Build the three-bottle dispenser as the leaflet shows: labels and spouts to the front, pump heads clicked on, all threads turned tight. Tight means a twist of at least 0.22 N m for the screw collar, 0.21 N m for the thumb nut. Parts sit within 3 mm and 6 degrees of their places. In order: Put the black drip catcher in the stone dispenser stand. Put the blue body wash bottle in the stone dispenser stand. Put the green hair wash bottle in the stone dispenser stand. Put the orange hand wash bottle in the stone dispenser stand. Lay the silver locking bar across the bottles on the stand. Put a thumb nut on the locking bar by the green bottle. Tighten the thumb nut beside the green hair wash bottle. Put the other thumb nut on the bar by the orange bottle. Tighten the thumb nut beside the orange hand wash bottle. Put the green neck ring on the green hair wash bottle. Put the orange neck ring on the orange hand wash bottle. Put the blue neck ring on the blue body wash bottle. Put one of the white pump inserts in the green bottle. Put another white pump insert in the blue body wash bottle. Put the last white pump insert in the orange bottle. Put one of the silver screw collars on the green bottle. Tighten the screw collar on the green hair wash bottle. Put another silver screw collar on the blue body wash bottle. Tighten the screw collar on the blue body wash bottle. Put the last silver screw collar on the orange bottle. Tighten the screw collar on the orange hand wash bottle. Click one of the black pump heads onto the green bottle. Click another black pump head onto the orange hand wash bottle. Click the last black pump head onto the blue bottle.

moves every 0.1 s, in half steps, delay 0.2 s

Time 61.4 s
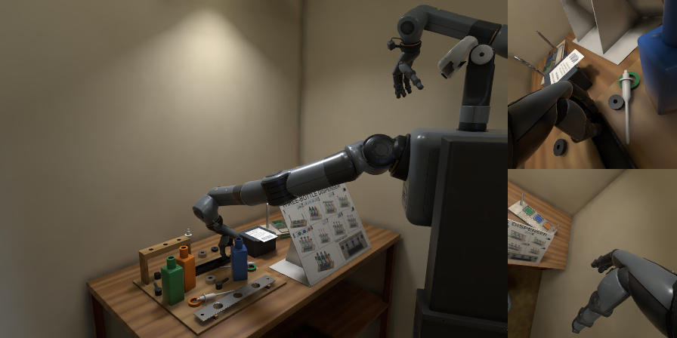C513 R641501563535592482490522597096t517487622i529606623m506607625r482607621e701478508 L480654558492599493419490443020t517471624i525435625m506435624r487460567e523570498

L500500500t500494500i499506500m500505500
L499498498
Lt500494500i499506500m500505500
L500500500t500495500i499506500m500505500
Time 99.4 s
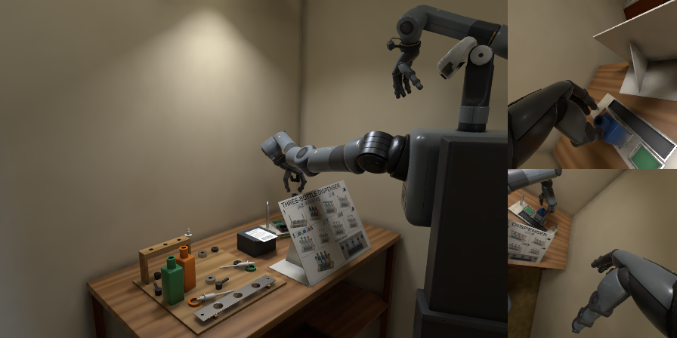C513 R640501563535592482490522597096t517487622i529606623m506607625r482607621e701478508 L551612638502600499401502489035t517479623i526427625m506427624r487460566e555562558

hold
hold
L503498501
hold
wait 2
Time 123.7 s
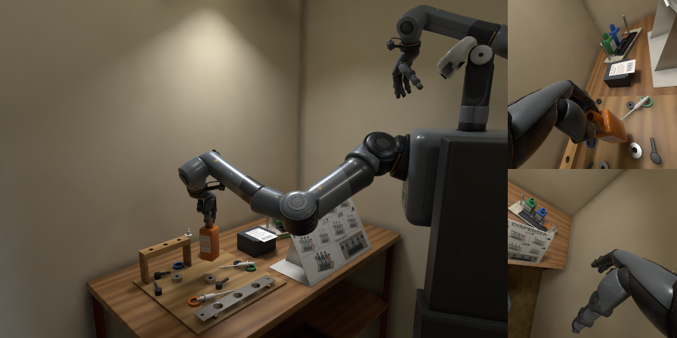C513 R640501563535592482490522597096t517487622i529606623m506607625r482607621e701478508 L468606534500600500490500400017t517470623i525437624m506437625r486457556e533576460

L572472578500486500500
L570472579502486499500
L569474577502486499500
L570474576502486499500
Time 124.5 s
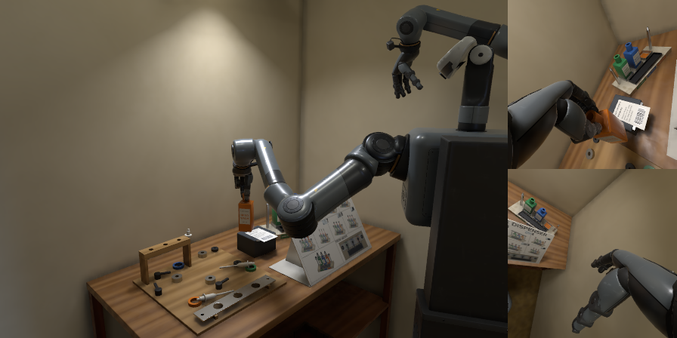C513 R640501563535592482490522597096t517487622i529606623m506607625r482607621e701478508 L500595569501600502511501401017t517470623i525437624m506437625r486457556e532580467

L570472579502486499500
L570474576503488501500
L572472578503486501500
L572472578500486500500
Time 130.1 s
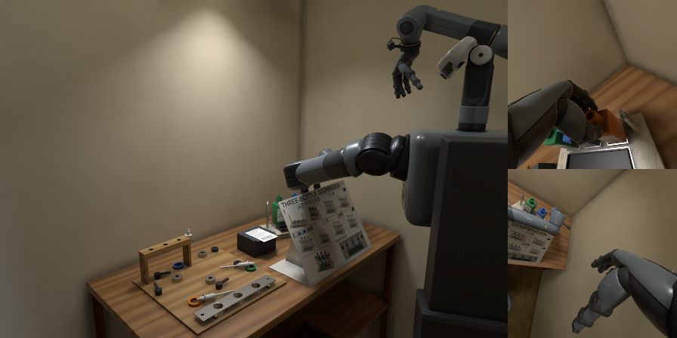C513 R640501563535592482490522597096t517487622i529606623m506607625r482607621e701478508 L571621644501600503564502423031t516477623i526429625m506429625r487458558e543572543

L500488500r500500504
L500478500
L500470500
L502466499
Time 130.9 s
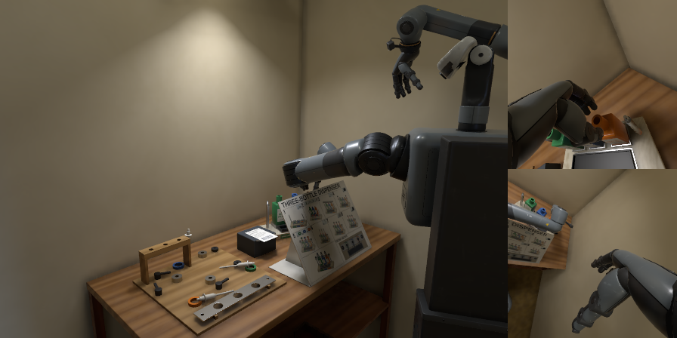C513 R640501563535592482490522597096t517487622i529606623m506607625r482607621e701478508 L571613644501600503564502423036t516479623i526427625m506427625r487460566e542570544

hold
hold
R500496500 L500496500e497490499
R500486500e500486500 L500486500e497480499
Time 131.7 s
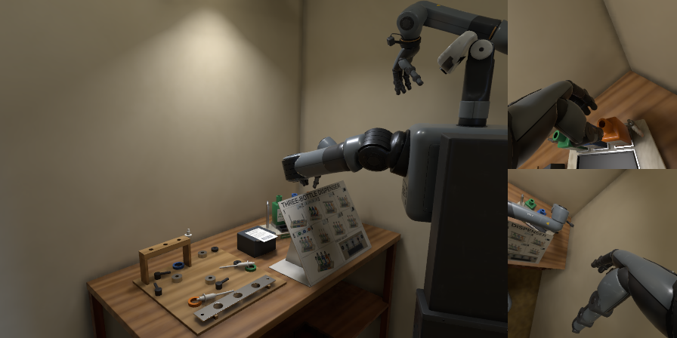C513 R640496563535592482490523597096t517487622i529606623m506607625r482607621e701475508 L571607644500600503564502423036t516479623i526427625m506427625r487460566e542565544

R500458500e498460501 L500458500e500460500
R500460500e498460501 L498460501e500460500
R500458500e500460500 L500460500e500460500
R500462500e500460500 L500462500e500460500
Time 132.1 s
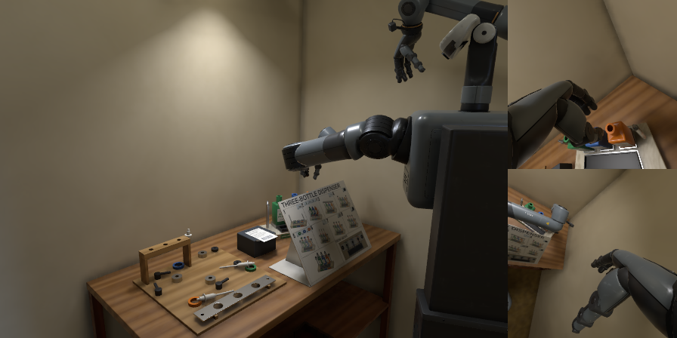C513 R640486563535592482490522597096t517487622i529606623m506607625r482607621e700466508 L571597644500600503564502423036t516479623i526427625m506427625r487460566e542556544

R500462500e500460500 L500460500e500460500
R502460499e500460500 L500458500e500460500
R502460499e500460500 L502460499e500460500
R500466500e503462501 L502468499e500464500
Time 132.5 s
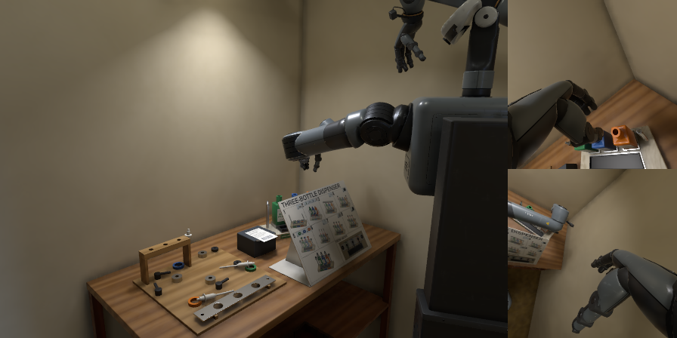C513 R640477563535592482490522597096t517487622i529606623m506607625r482607621e700457508 L571588644500600503564502423036t516479623i526427625m506427625r487460566e542547544

R500476500e507466503 L500478500e502468499
L500492500
hold
hold
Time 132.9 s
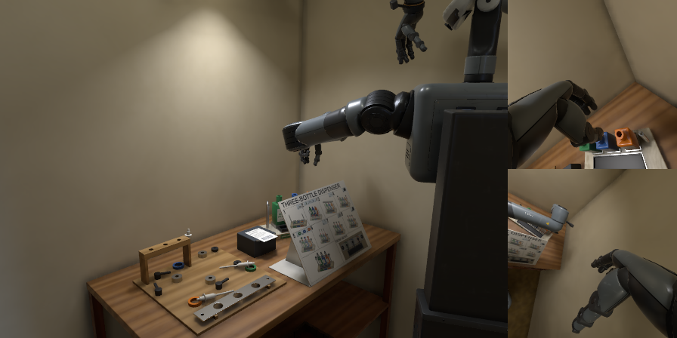C513 R640471563535592482490522597096t517487622i529606623m506607625r482607621e701449508 L571582644500600503564502423036t516479623i526427625m506427625r487460566e542538544

hold
hold
hold
L502496499499500498500
L504494500500502496500
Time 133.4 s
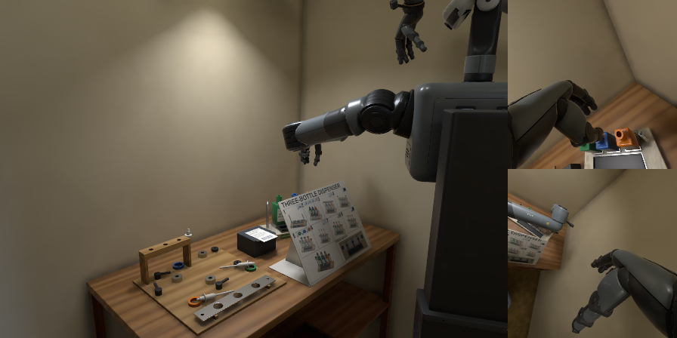C513 R640471563535592482490522597096t517487622i529606623m506607625r482607621e701448508 L571582644500600503564502423036t516479623i526427625m506427625r487460566e542538544

L510492501501502494500e502506499
L516490502500502493500e507514500
L518484502500504488500e507514500
L520478501499504484500e509518499
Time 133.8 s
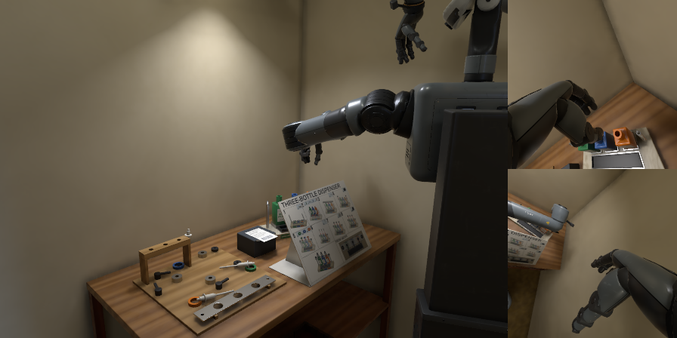C513 R640471563535592482490522597096t517487622i529606623m506607625r482607621e701448508 L572581644503600503563501422036t516479623i526427625m506427625r487460566e542539544

L522476500500506481500e511522498
L519474500500506481500e511524498
L518470498500506478500e512526497
L515466497501506476500e515530493
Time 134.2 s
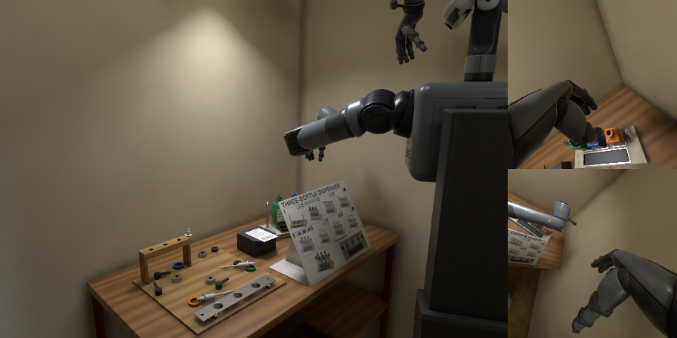C513 R641471563535592482490522597096t517487622i529606623m506607625r482607621e701448508 L577577645515599503560493420036t516479623i526427625m506427625r487460566e544543544

L508464497502508473500e516532492
L501464494503508472500e517536489
L491464489504506469500e517538486
L479466485505506468500e518538484
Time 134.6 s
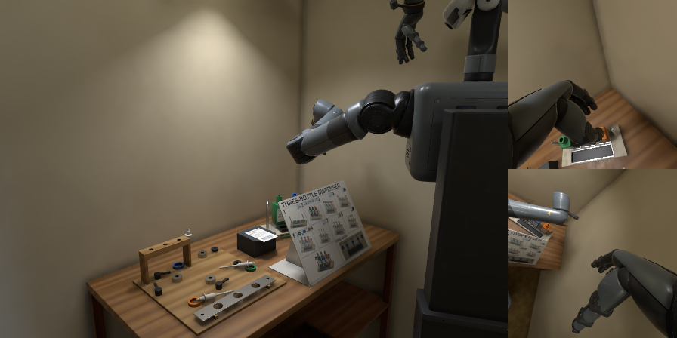C513 R641471563535592482490522597096t517487622i529606623m506607625r482607621e701448508 L581569645532595502554484417036t516479623i526427625m506427625r487460566e547549542

L465468482507504467500e519540481
L453472478510502467500e519540478
L439480472512502466500e521542474
L425486465514500470500e523542473
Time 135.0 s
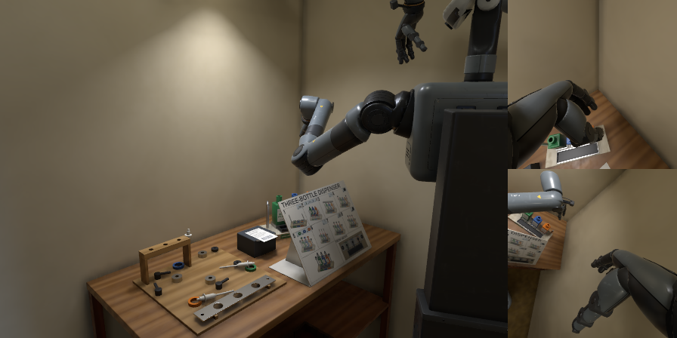C513 R641471563535592482490522597096t517487622i529606623m506607625r482607621e701448508 L577561642554584505545476414036t516479623i526427625m506427625r487460566e551558539

L409490459517498475500e524540470
L393494452521496481500e523536473
L379502442523492492500e523532473
L365510430527488504500e524528475
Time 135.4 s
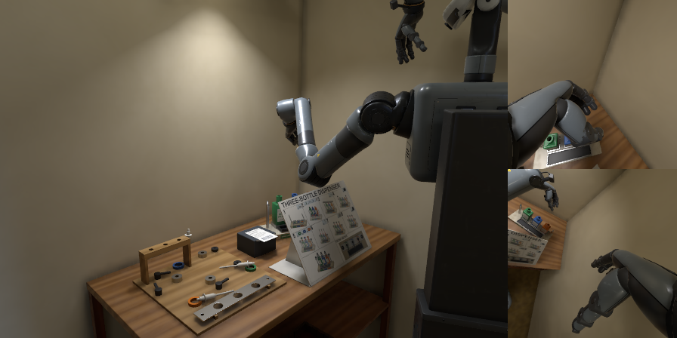C513 R641471563535592482490522597096t517487622i529606623m506607625r482607621e701448508 L560556635571569514540476411036t516479623i526427625m506427625r487460566e556567532

L355516420527486516500e525524479
L354526406523484525500e522522483
L357540392518480531500e524520485
L364554378510478534500e524518485
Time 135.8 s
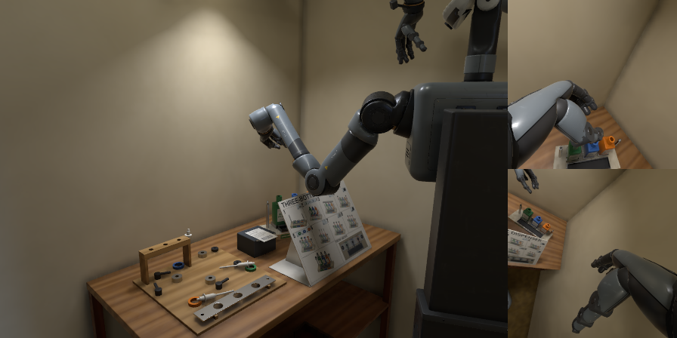C513 R640471563535592482490522597096t517487622i529606623m506607625r482607621e701448508 L530558620568565534548496412036t516479623i526427625m506427625r487460566e561574527

L378566367502478537500e524516485
L393580353495478537500e525516486
L414586344488480534500e525516486
L433590341483482530500e525514486
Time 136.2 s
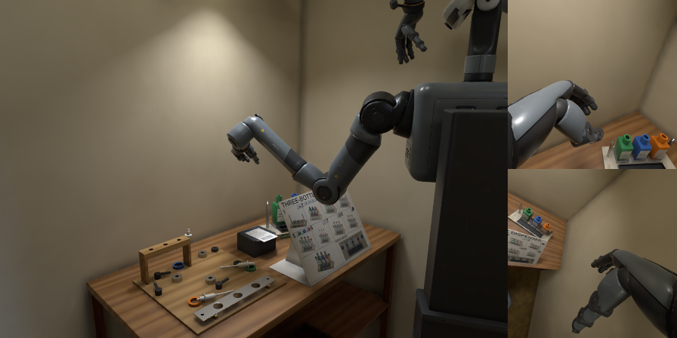C513 R640471563535592482490522597096t517487622i529606623m506607625r482607621e701448508 L499569594543575550560517422036t516479623i526427625m506427625r487460566e567578523

L452590341479484526500e525512486
L469590341475486523500e523510488
L487584347471488521500e524510489
L500580352470492517500e522510490
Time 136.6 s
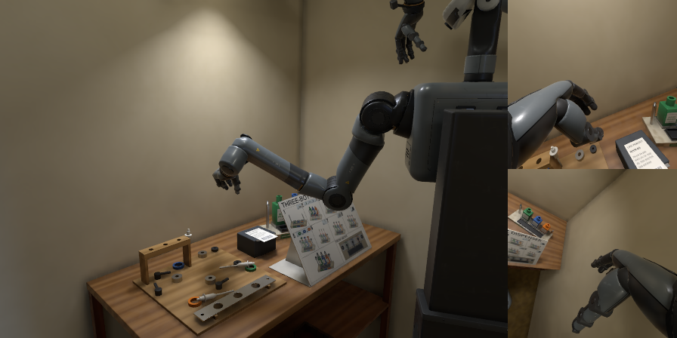C513 R640471563535592482490522597096t517487622i529606623m506607625r482607621e701448508 L483590558518588545566523429036t516479623i526427625m506427625r487460566e572581520

L512572364471494514500e519508493
L521564374470496510500e520506494
L527554390473498506500e517504494
L527546406476498504500e516504495
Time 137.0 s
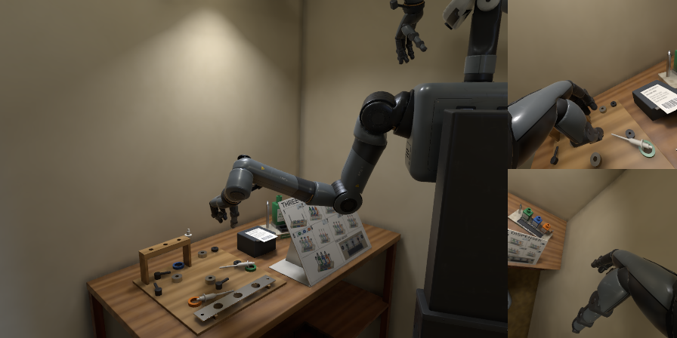C513 R641471563535592482490522597096t517487622i529606623m506607625r482607621e701448508 L481608525502596526569518430036t516479623i526427625m506427625r487460566e578583518

L528538422481498503500e514504496
L526528438484500501500e511502498
L520520454487500501500e506502498
L514514470490500499500e503502498
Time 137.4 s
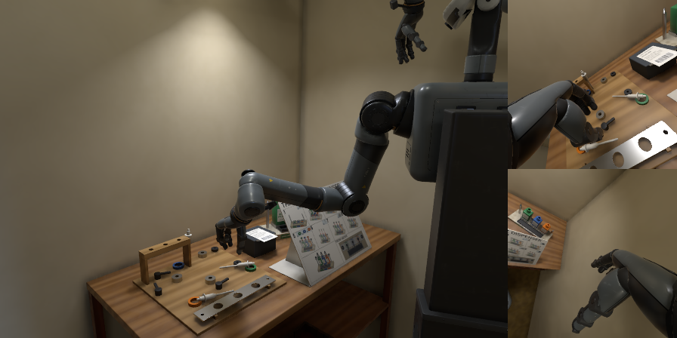C513 R640471563535592482490522597096t517487622i529606623m506607625r482607621e701448508 L488619502498600509570507429036t516479623i526427625m506427625r487460566e581584516

L506506484e501500497
hold
L500500500
hold
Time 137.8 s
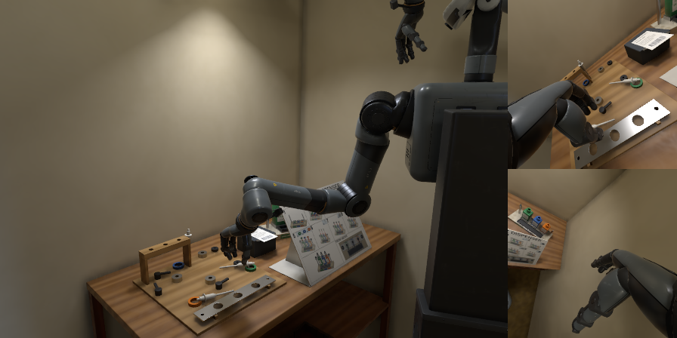C513 R641471563535592482490522597096t517487622i529606623m506607625r482607621e701448508 L491622494499600502570502429036t516479623i526427625m506427625r487460566e582585516

hold
L501542502t500505500i500495500m500495500
L501584502t500510500i501490500m500490500
L503592501t500512500i501488500m500488500e509504492
L502576499e504502495
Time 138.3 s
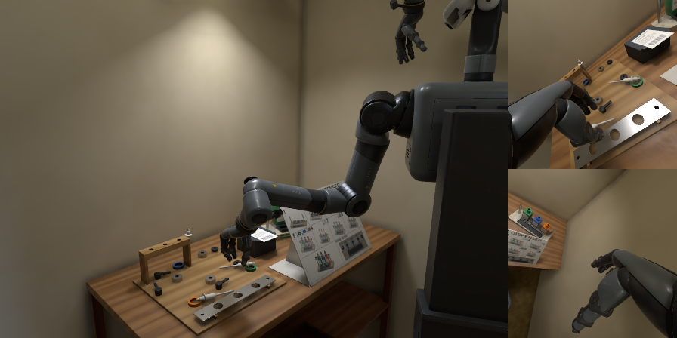C513 R641471563535592482490522597096t517487622i529606623m506607625r482607621e701448508 L491625494499600502570502429038t516480623i526426625m506426625r487460566e583585515

L501544502
L501514502
hold
hold
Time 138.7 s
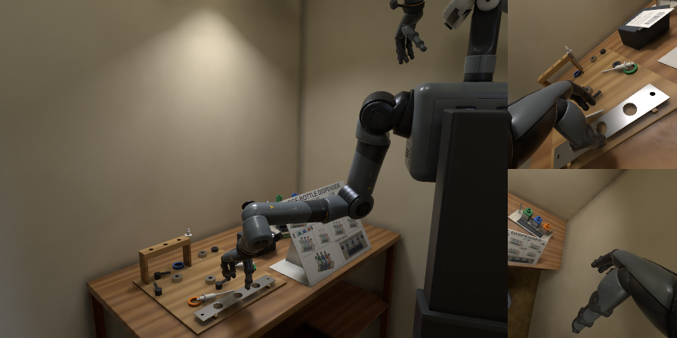C513 R640471563535592482490522597096t517487622i529606623m506607625r482607621e701448508 L491642494499600502570502429061t516492623i527415625m506415625r487460566e584585513

L500510493
L500522488
L499528487
L498530489
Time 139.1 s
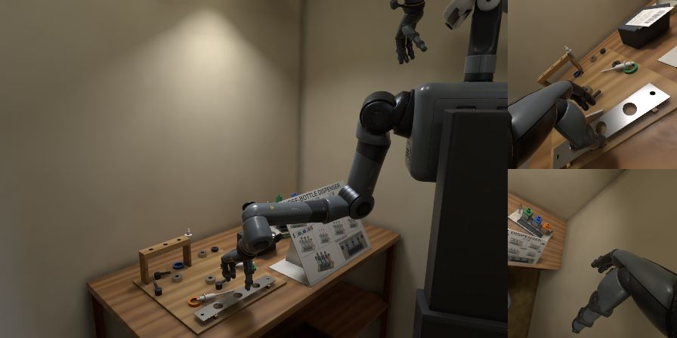C513 R641471563535592482490522597096t517487622i529606623m506607625r482607621e701448508 L491642494499600502570502429061t516492623i527414625m506414625r487460566e584586513

L500530496
L502526499499500503500
L503520501
L502512499
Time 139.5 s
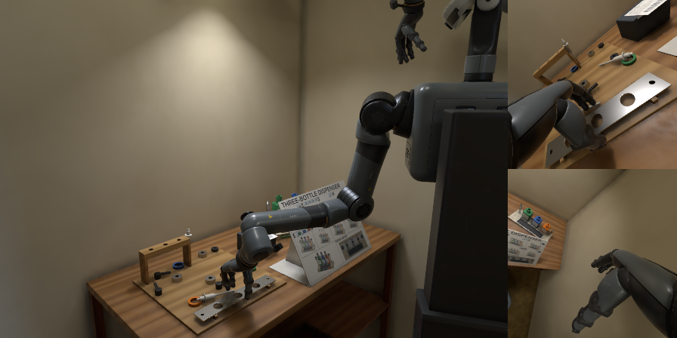C513 R640471563535592482490522597096t517487622i529606623m506607625r482607621e701448508 L490649492499600502570502429061t516492623i527414625m506414625r487460566e583586510

L500506500
hold
hold
hold
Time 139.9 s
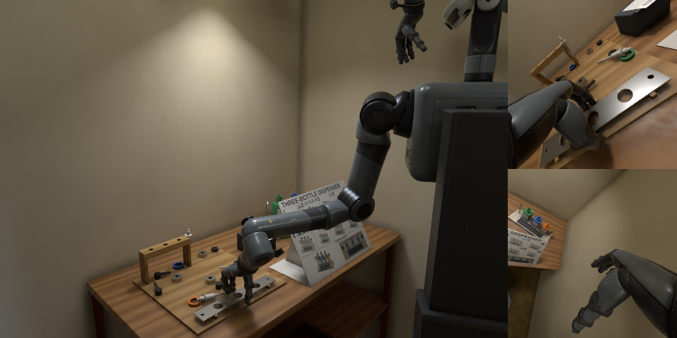C513 R641471563535592482490522597096t517487622i529606623m506607625r482607621e701448508 L491652491498600501570502429061t516492623i527414625m506414625r487460566e583586510

Lt501495500i500503500m500503500
Lt501493500i500505500m500505500
Lm500505500
Lt500495500i500505500m500505500
Lt500496500i500505500m500505500
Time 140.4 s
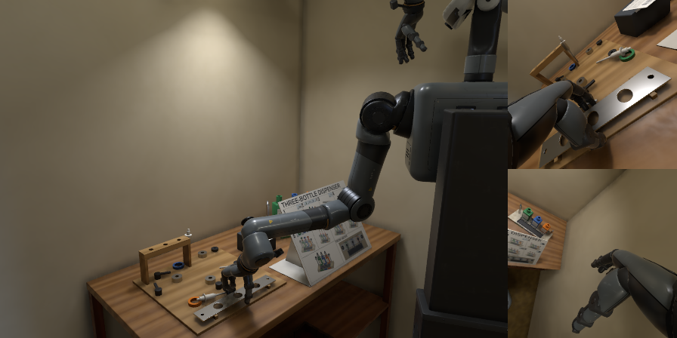C513 R641471563535592482490522597096t517487622i529606623m506607625r482607621e701448508 L490652492498600501570502429055t517488623i527417625m506417625r487460566e583586510

Li500499500m500500499
Lt500497501i500498500m500498500
Lt500496500i500503500m500503500
Lt500490499i499508499m500507499r500500497
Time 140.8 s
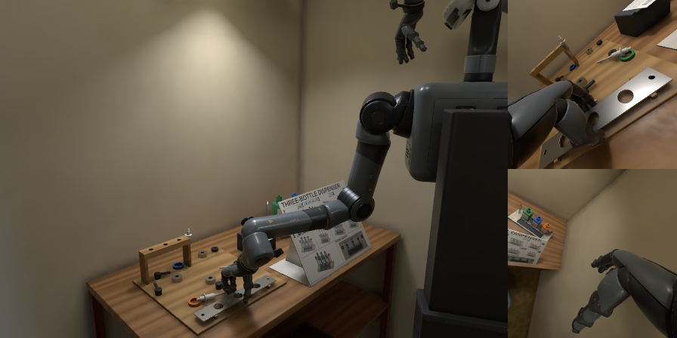C513 R640471563535592482490522597096t517487622i529606623m506607625r482607621e701448508 L490652492498600501570502429047t517484623i527420625m506420624r487460566e583586510

Lt501486497i499510499m500509498
Li499508499r500500497
Lt501485497i499509499m500509498r500500497
Lr500500497
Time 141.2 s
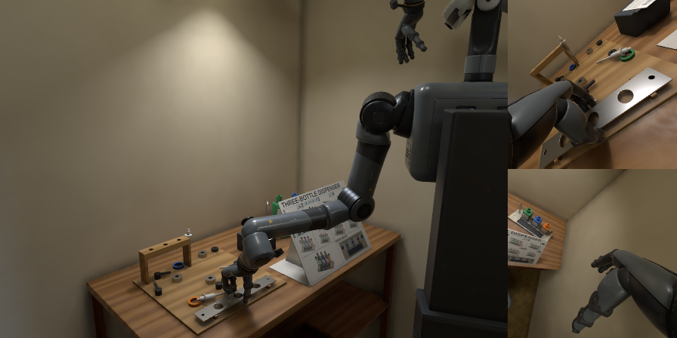C513 R640471563535592482490522597096t517487622i529606623m506607625r482607621e701448508 L490652492498600501570502429043t517482623i526422625m506422624r487460564e583586510

Lr500500497
Lr500500497
hold
Lr500499498
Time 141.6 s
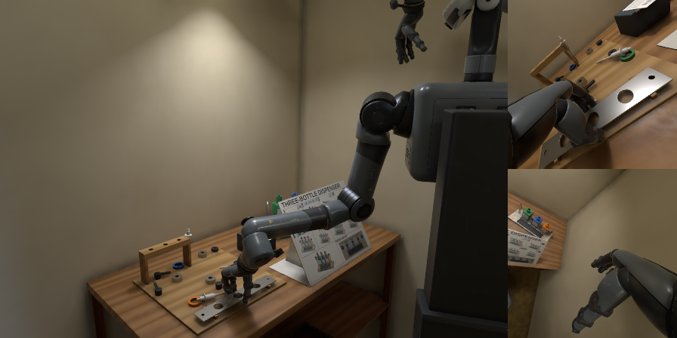C513 R640471563535592482490522597096t517487622i529606623m506607625r482607621e701448508 L490652492498600501570503429043t517482623i526422625m506422624r487460560e583586510

hold
hold
Lr500499499
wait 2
L500496500
L500490500e495498508
L500466500
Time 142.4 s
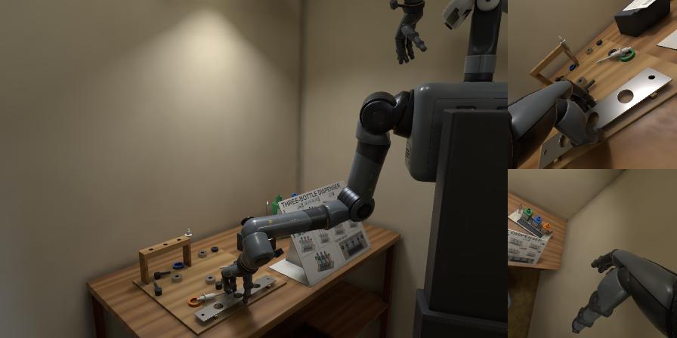C513 R640471563535592482490522597096t517487622i529606623m506607625r482607621e701448508 L490652492498600501570502429043t517482623i526422625m506422624r487458557e583586510

L499442498
L501430497
L502424499e498498511
L499418498e493496514
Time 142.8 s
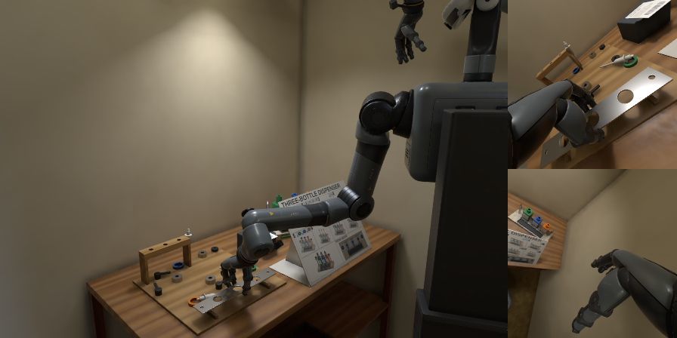C513 R640471563535592482490522597096t517487622i529606623m506607625r482607621e701448508 L490644492498600501570503429043t517482623i526423625m506423624r487458557e584586511

L499418498e489496509
L499446498
hold
hold
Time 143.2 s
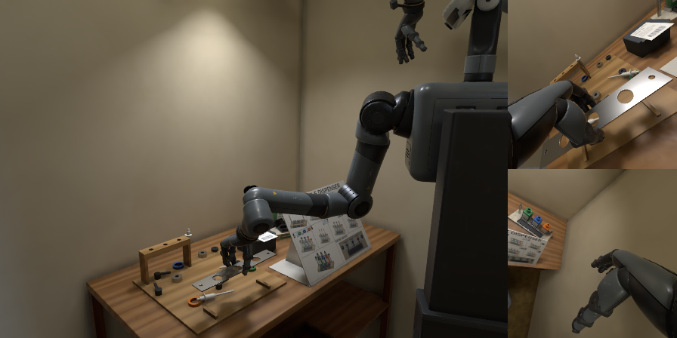C513 R640471563535592482490522597096t517487622i529606623m506607625r482607621e701448508 L491627491497600501570503429043t517482623i526423625m506423624r487458557e583585514

L500498500
hold
L497494502
L488486510
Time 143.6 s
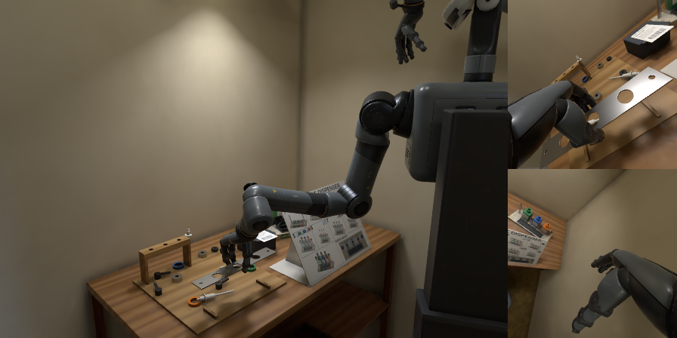C513 R640471563535592482490522597096t517487622i529606623m506607625r482607621e701448508 L491627491498600501570503429043t517482623i526423625m506423624r487458557e583585514

L475474521500498500500e487500494
L465462530e484500489
L455450541500498500500e475498487
L448438555e470498486
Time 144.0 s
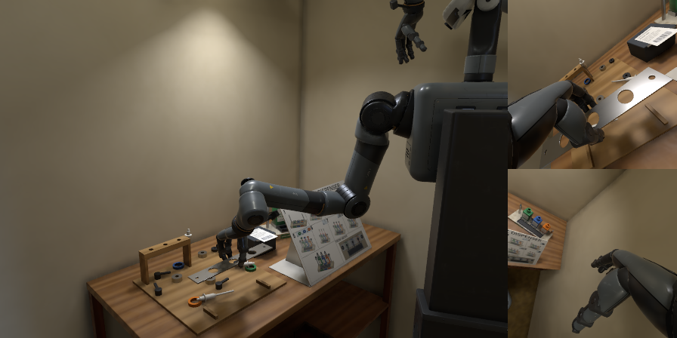C513 R640471563535592482490522597096t517487622i529606623m506607625r482607621e701448508 L487623495498600501571502429043t517482623i526423625m506423624r487458557e581585514

L445428569500498500500e464496485
L446420582501496502500e461494484
L452414595e460492483
L461410609e455488482
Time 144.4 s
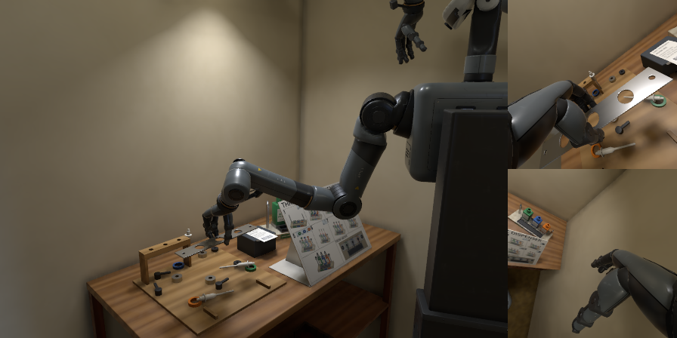C513 R640471563535592482490522597096t517487622i529606623m506607625r482607621e701448508 L475609509499600502572502430043t517482623i526423625m506423624r487458557e574584510

L475412621499500503500e455486482
R502500499 L493420629t502484497r500499499e456486480
L509432632e459486481
L527448630e465486482
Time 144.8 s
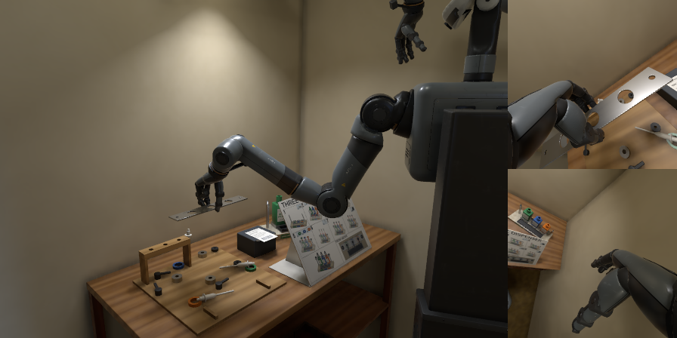C513 R640471563535592482490522597096t517487622i529606623m506607625r482607621e701448508 L468590534498600501572503430043t517482623i526423625m506423624r487458557e564582506

L545464628e471486481
L557482618501502502500e477490479
L563500602e480492477
L566514584e486494475
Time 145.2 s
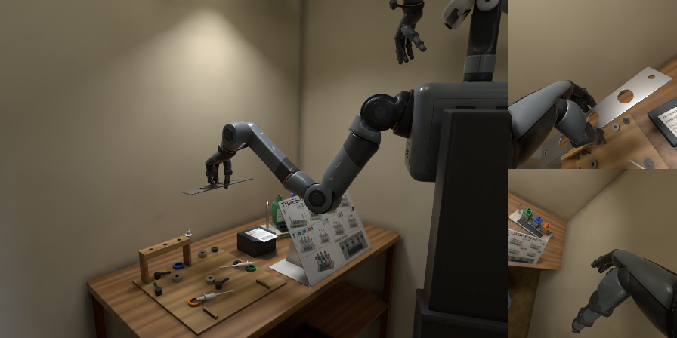C513 R640471563535592482490522597096t517487622i529606623m506607625r482607621e701448508 L475581563498600501571503430043t517482623i526423625m506423624r486457556e556579502

L568522568e491494475
L562526552e491496475
L553528537e493496478
L543524527e495498482
